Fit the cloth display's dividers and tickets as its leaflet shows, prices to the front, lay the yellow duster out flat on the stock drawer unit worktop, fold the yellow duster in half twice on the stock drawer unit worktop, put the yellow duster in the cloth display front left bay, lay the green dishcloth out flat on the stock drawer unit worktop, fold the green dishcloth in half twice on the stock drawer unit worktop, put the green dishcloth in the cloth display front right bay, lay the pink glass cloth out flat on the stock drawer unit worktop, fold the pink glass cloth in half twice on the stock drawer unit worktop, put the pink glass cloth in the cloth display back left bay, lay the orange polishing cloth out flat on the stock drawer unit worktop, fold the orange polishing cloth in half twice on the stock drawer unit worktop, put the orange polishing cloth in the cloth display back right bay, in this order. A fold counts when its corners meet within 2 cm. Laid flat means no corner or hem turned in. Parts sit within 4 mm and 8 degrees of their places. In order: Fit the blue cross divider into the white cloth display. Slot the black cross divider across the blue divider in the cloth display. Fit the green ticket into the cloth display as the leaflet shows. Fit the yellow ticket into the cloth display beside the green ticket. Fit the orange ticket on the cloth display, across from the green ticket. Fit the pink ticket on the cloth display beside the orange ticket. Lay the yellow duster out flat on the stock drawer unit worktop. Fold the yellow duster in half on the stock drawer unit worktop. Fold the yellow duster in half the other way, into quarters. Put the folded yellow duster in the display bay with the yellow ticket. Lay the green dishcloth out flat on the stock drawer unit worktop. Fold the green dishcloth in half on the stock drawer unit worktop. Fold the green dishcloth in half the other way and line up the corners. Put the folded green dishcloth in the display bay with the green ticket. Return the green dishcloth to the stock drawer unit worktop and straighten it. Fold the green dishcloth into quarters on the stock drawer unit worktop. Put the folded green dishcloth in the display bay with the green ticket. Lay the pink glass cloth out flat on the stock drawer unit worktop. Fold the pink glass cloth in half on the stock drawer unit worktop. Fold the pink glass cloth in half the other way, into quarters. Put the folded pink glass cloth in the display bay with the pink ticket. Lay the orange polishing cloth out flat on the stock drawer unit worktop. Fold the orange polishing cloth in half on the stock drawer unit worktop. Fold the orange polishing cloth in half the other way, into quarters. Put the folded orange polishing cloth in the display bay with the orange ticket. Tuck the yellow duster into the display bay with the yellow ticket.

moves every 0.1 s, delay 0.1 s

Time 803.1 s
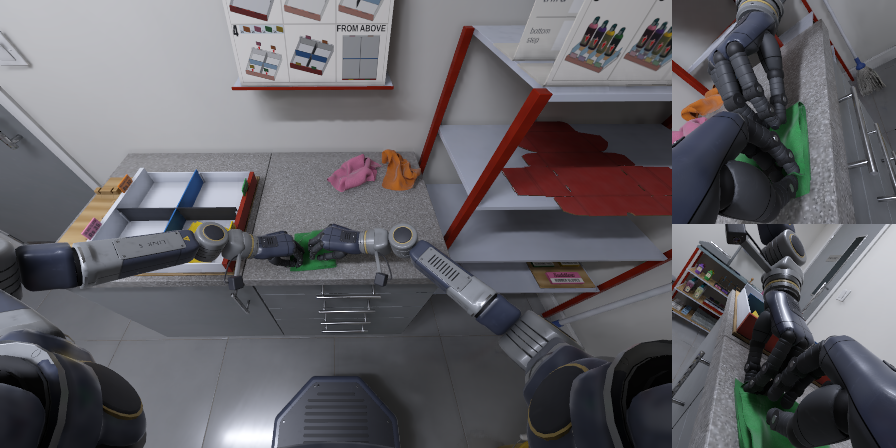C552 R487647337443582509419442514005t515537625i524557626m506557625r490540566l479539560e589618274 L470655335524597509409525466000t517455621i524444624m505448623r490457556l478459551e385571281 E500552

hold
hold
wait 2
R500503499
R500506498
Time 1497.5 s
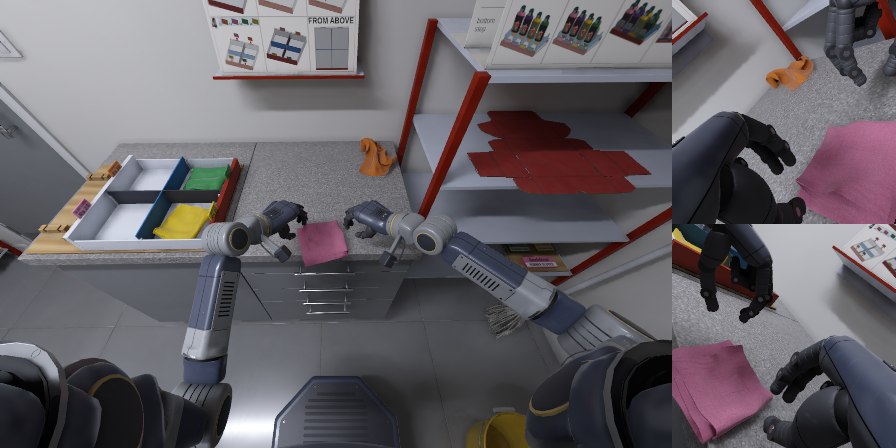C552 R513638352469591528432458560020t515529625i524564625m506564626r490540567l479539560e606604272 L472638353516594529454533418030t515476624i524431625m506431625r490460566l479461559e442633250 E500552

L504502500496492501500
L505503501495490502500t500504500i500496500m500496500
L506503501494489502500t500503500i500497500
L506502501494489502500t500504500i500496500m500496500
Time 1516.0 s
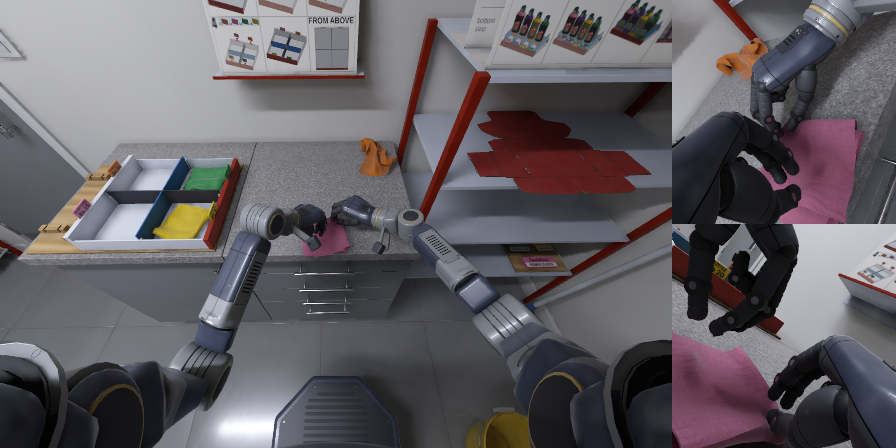C552 R501654374447579530431439539006t515536624i524557625m507557625r490540566l479539560e579618282 L487646352504600507444508417003t516461623i523442624m506443624r490460565l479461559e439630265 E500552

L510511494495501504500t500495499i500503500m500503500r500500499l500500499
L508512495496501503500t501491497i499505499m500505498r500500497l500499498
L504513498t499504502i500500501m500500501r500500501l500500501
L501512499t499507502i501498501l500500502
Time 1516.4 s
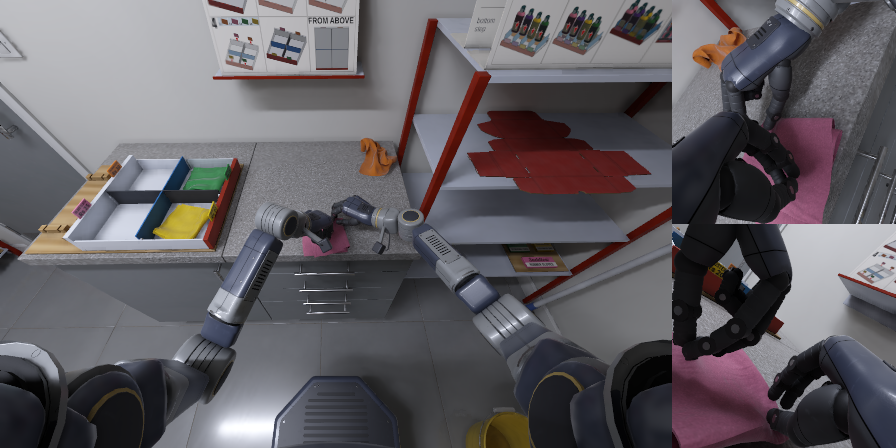C552 R501654374447579530431439539005t515537625i524557625m507557625r490540566l479539560e579618282 L490652351500600501443501418000t516456622i523445625m506446624r490460563l479461558e439630266 E500552

L500510498r500500502l500500502
Rt500495500 L499506499r500500501
Lm500499500
hold
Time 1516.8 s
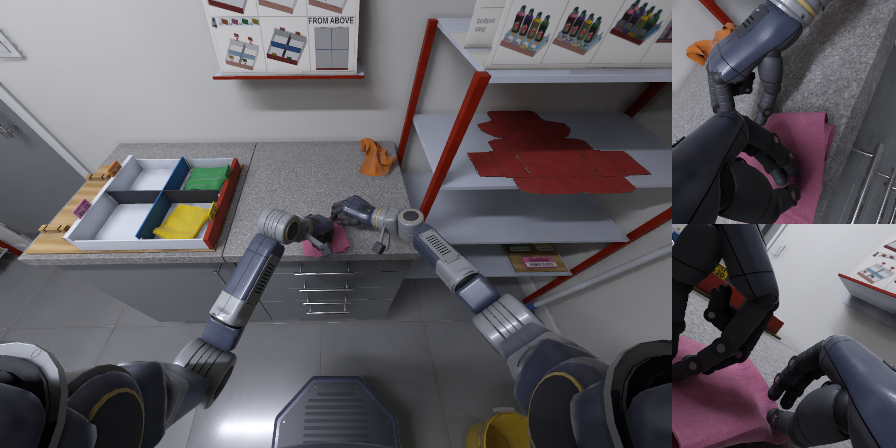C552 R501654374447579530431439539005t515537625i524557625m507557625r490540566l479539560e579618282 L490655351500600501443501418004t515462624i524443625m506444625r490460566l478461560e440630265 E500552

hold
Rt499496501 Lt500501501
L500501499
hold
Lt500502500
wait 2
R500501499t500496501 L500500499
L499500499
L498500499i499499501
L497500500t500502501
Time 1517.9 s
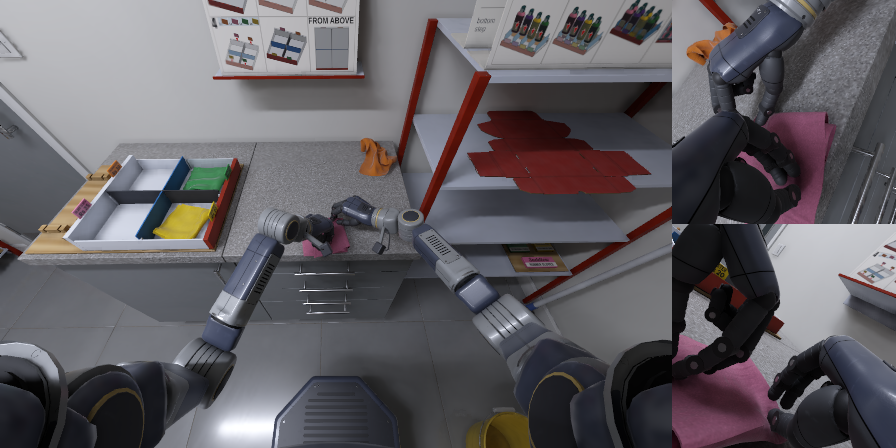C552 R501654374447579530431439539005t515537624i524557625m507557625r490540566l479539560e579618282 L490655351500600501443501418005t515463624i524443625m506443625r490460566l478461560e440630265 E500552

L496500501
R499501499 L495500501
Rt500497501 L495500501i501499500
L495500501
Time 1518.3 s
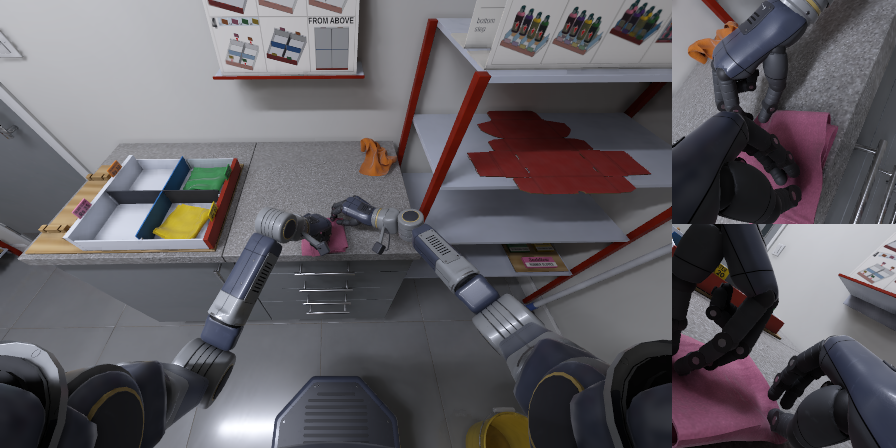C552 R500654374447579530431439539005t515537624i524557625m507557625r490540566l479539560e579618282 L488655351500600501443501418005t515464625i523443626m506443625r490460566l478461560e439630265 E500552

L494500501
L494500502t500501500i500500499
Rt500496502 L494500502
L494499501
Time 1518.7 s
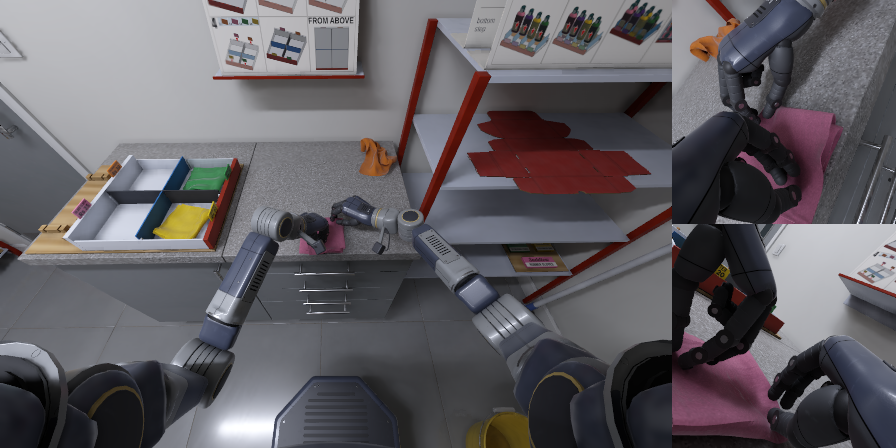C552 R500654374447579530431439539004t515538624i524557625m507557625r490540566l479539560e579618282 L485655352500600501443501418005t515463624i524443625m506443625r490460566l478461560e439630265 E500552

L495499501
Rt500495501 L496500501i500500501
L497500501
L498500500
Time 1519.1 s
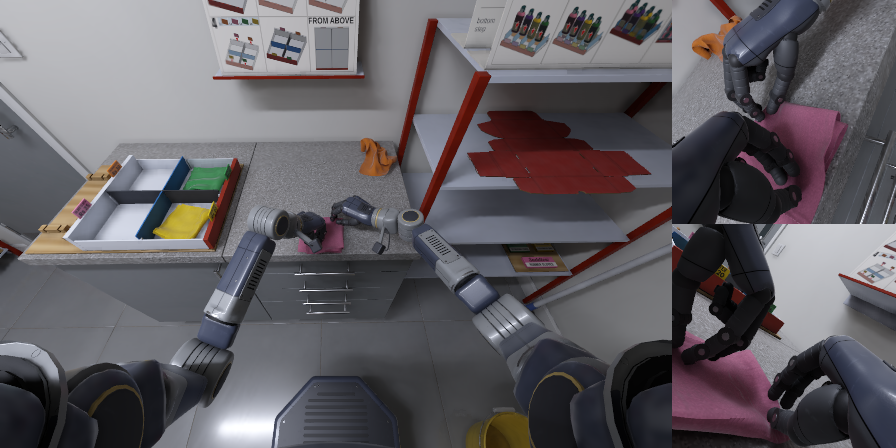C552 R501654374447579530431439539004t515538625i524557625m507557625r490540566l479539560e579618282 L484655353500600501443501418006t515464625i524443625m506443625r490460566l478461560e439630265 E500552

Lt499501500
Rt500494501 L499500499
hold
Li500500499
hold
R500502498t499494501 Lt499500500
L500497499t500499500
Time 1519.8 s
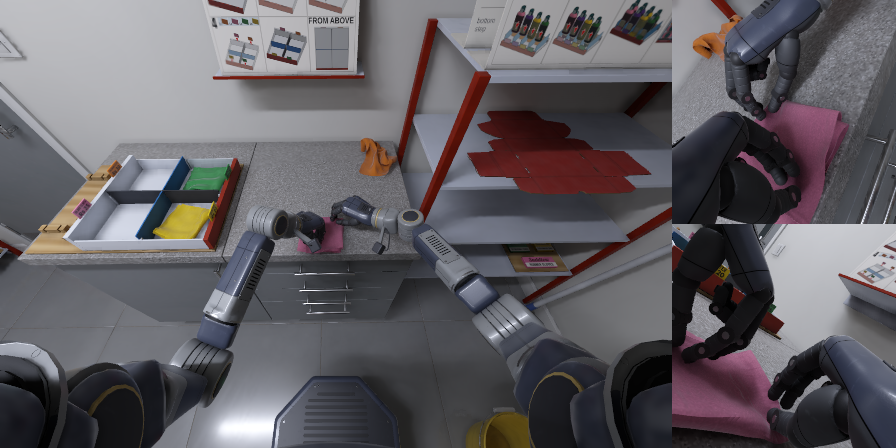C552 R501654374446579530431439539004t515538624i524557625m507557625r490540566l479539560e579618282 L483655353500600501443501418006t515464624i524443625m506443625r490460566l478461560e439630265 E500552

R499501499 L500492499
L499486500t500501500i500500501
L497482500501499499500t500501500
L493480500504499497500t500502500i500498500m500498500
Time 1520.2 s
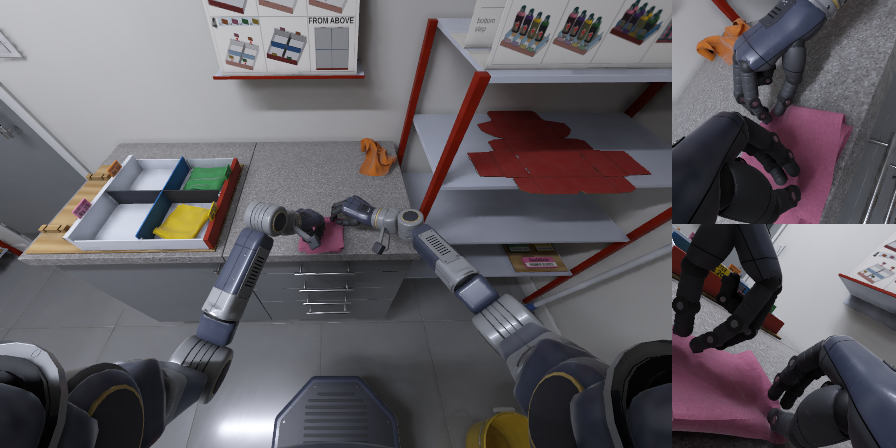C552 R500654374446579530431439539005t515537624i524557625m507557625r490540566l479539560e579618282 L483649353501600502443502418006t514464624i524443626m506443625r490460566l478461560e438629267 E500552

Rt500493501 L488482500507499495500
L486483500509498494500t501503500i500496500m500496500
L485483501509498494500
L485485503510499494500t500504500i500496500m500496500
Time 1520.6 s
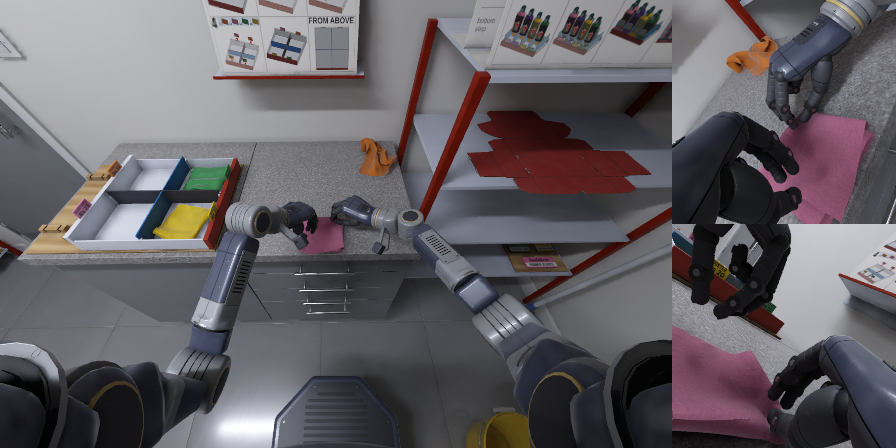C552 R500654374446579530431439539005t515536624i524557625m507557625r490540566l479539560e579618282 L478642354509599514446517417012t515466624i524439625m506439625r490460566l478461560e438631261 E500552

L486488505510499493500t500503500
Rt500495502 L489491507509498494500t500503500i500497500m500497500
L492494507507498495500t500502500
L495498505505499497500
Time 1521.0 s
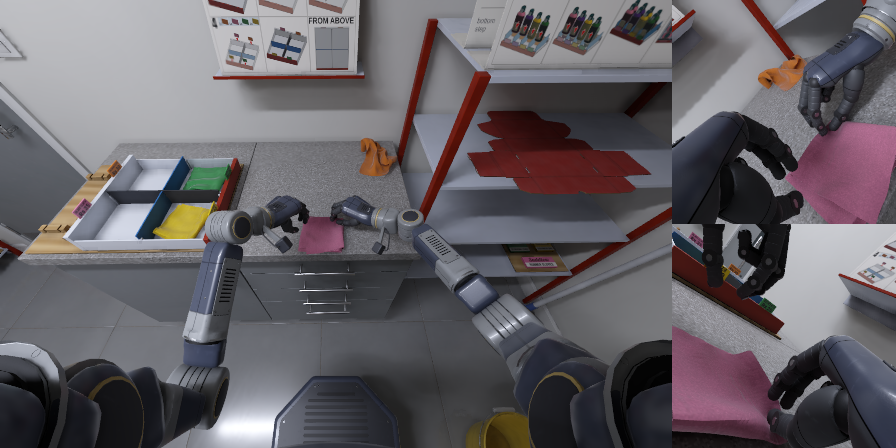C552 R500654374446579530431439539005t515537624i524557625m507557625r490540566l479539560e579618282 L473637357517595527450532419019t515470624i524436625m506436625r490460566l478461560e439632256 E500552

hold
hold
hold
R500497498 L500499499t500497500i500501500m500501500
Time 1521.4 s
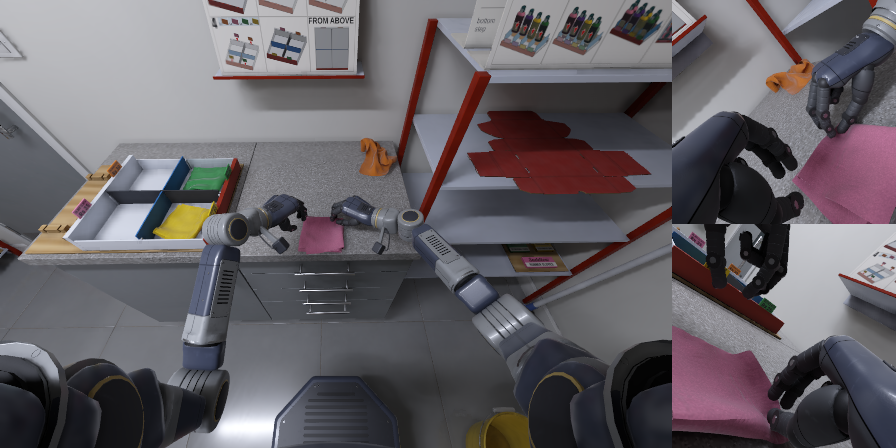C552 R500654374447579530431439539005t515537624i524557625m507557625r490540566l479539560e579618282 L472637358518594529451534420020t515470624i524436625m506435625r490460566l478461560e440633255 E500552

R500493498 Lt501492498i500504499m500504499r500499498l501500498
R500487499 Lt500495500i500505500m500505500r499500500l501500500
R501483499t500499500 Lt500497500i500504500m500505500
R502485494500502500500t500503499 L502500498499501501500t500499501i500504500m500504500r500500501l500500501
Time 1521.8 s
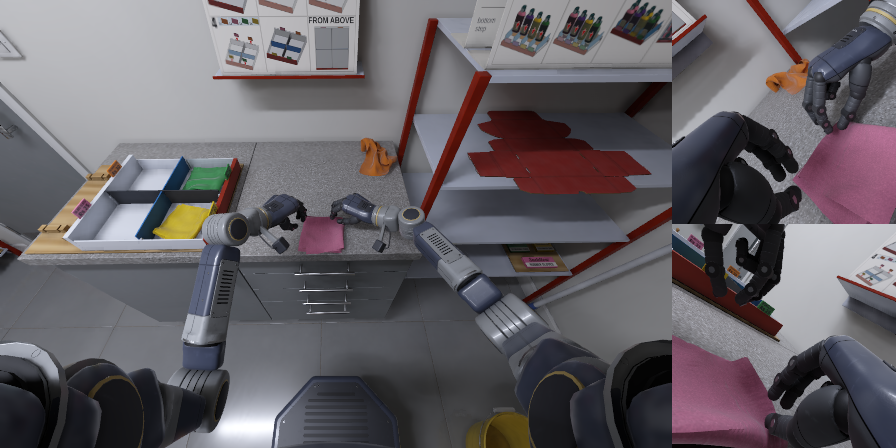C552 R501649374447579530431439539010t515532626i524557625m507557625r490540566l479539560e582617282 L472637358518594529451534420010t515465624i524440625m506440625r490460566l479461559e440632255 E500552

R502488489499503499500t500504499 L503501497497503502500t500499500i500501500m500501500
R502491486499504498500e516496492 L504502496496504502500t501492498i499504499m500504499r500500498l500500499
R503492485499505498500 L505502496496504503500t500497500i500501500m500501500r500500499l500501500
R503493483498505498500 L506502495496504503500t501492497i499504498m500504498r500500498l500500498
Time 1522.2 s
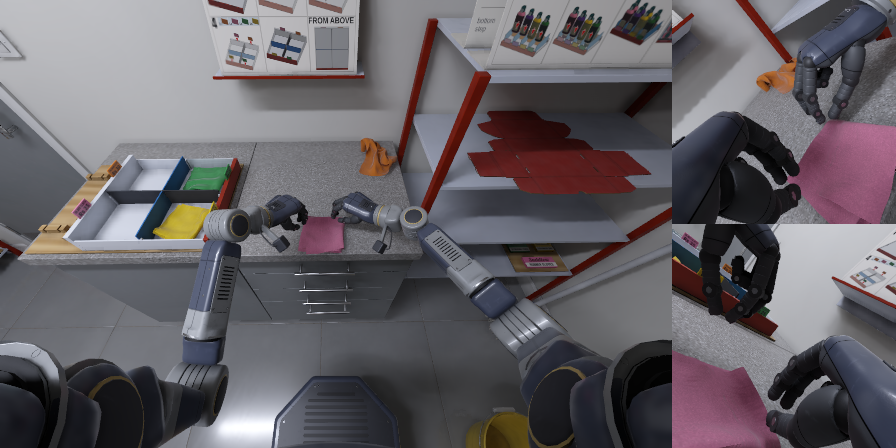C552 R502645369451581532433441544006t515536625i524557625m507557625r490540566l479539560e588616278 L474638357516596524446528421001t516460623i523444625m506444625r490460565l479461559e438632258 E500552

R502493483498505497500 L506501496496504503500t499501500i501500500m500501500r500500501l500500501
R502493483498505497500 L505501496496504503500t499504501i501499501m500499501
R503494483498505497500 L505502496496504503500
R502495483498505498500 L505503496496504503500
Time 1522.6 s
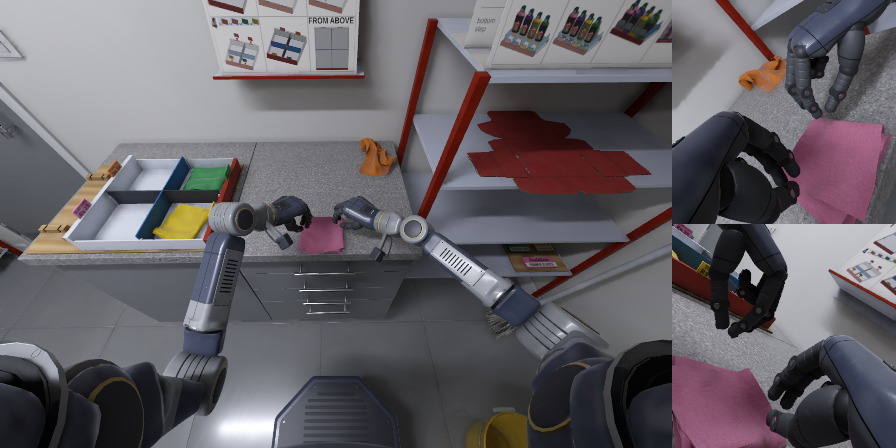C552 R504643362457584534434445551006t515536625i524557625m507557625r490540566l479539560e597611276 L476639355512598517440521423004t515462624i524443625m506444625r490460566l478461560e437631262 E500552

R500497483498505498500 L506503496496504503500
R497501483498506498500 L507505495496504503500
R495504483498506498500 L508507495496503504500
R495505484498507498500 L508508495496503504500
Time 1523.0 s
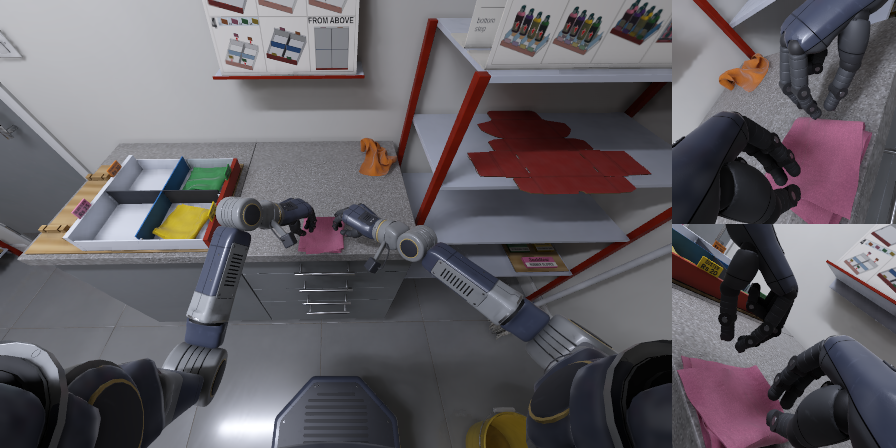C552 R503643354462586535437448558006t515536625i524557625m507557625r490540566l479539560e595617268 L479642353508599510435513425005t515463624i524443626m506443625r490460566l478461560e436630265 E500552

R496506484498507498500 L508508495496503503500
R496507484498507498500 L509508495496503503500
R495507485498506498500 L509508495497503503500
R496508490499504498500 L507510496498502503500
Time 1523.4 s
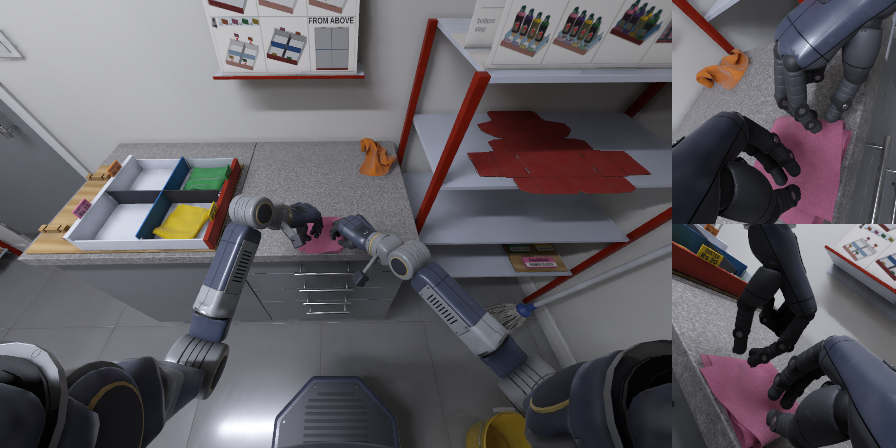C552 R501646348468588536442452566006t515536625i524557625m507557625r490540566l479539560e583627255 L483646351504600504431505428005t515463624i524443626m506443625r490460566l478461560e437629268 E500552

R498511495 L507513496498501502500
R499513498 L507515496
R500512500 L506515497499500501500
R499509499 L505511497
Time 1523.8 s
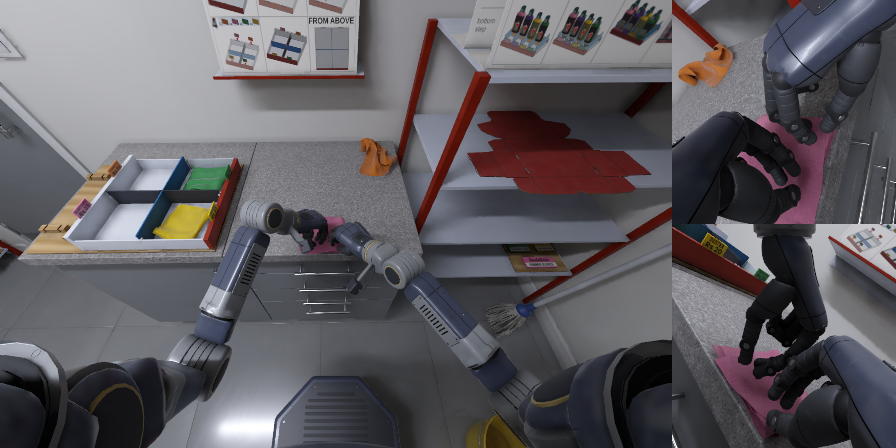C552 R501651347469588536443453567006t515536625i524557625m507557625r490540566l479539560e581628252 L486652350501600501430502429005t515463624i524443626m506443625r490460566l478461560e438629267 E500552

R499506499 L503507498
R499503499 L501504498
hold
L500499499
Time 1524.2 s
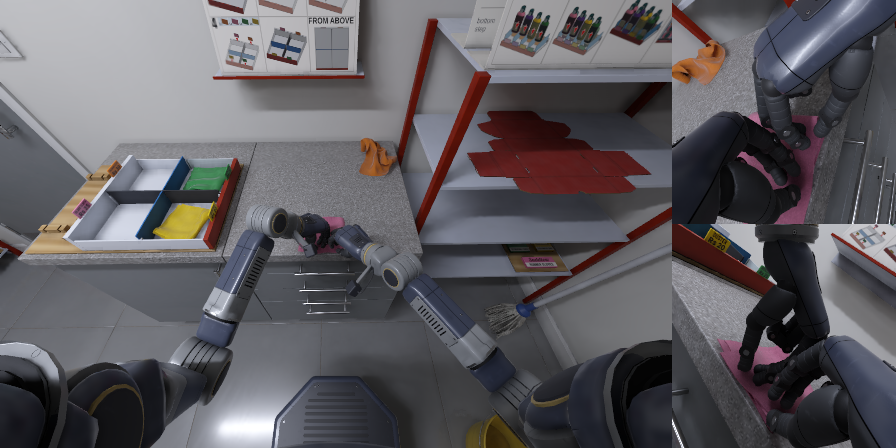C552 R500653347469588536443453567006t515536625i524557625m507557625r490540566l479539560e581628252 L487654350501600501430501429005t515463624i524443626m506443625r490460566l478461560e438630266 E500552

hold
R500499499500501500500
hold
R500499499500500500500
L499499500
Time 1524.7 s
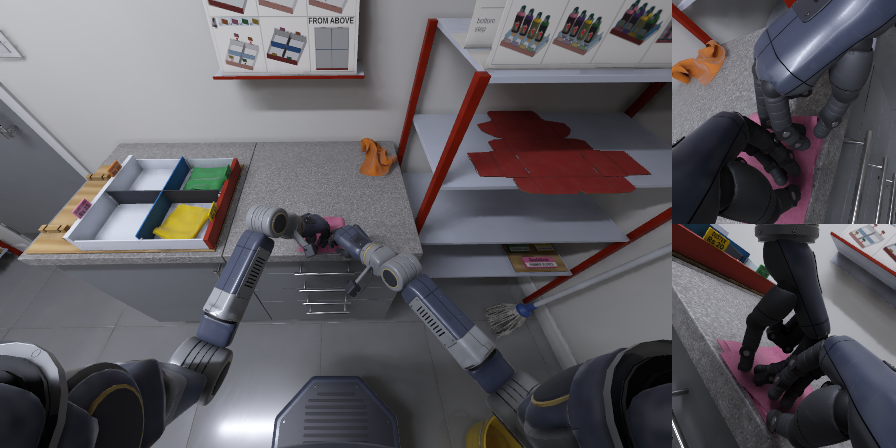C552 R500653347469588536443453567006t515536625i524557625m507557625r490540566l479539560e580629252 L487654350501600501430501429005t515463624i524443626m506443625r490460566l478461560e438630266 E500552

hold
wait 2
R500500499
R500501499
R500502499
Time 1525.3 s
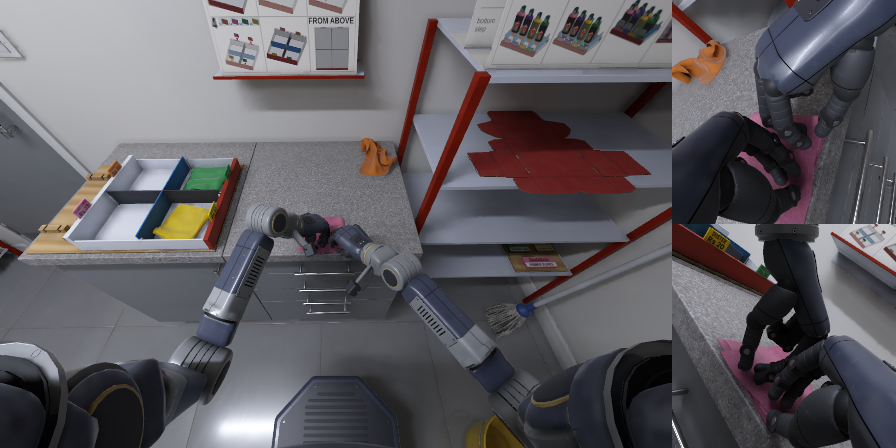C552 R500653348469588536443453567006t515536625i524557625m507557625r490540566l479539560e580628252 L486654350501600501430501429005t515463624i524443626m506443625r490460566l478461560e438630266 E500552

R500502499
R500502499
R500502498t500501500
R500502498
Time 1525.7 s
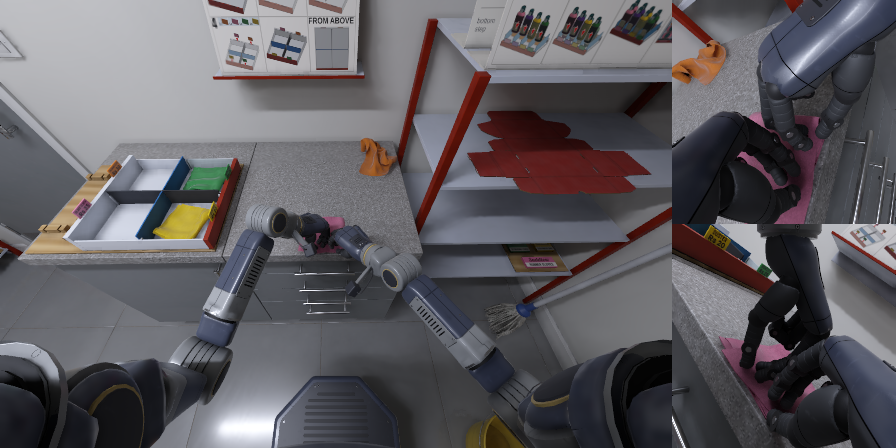C552 R501654348469588536443453567005t515537624i524557625m507557625r490540566l479539560e581628252 L486654350501600501430501429005t515463624i524443626m506443625r490460566l478461560e438630266 E500552

R500502499
hold
Rt500498500
Rt500497500
hold
Rt500496501
R499501499
Rt500496501 L500501499
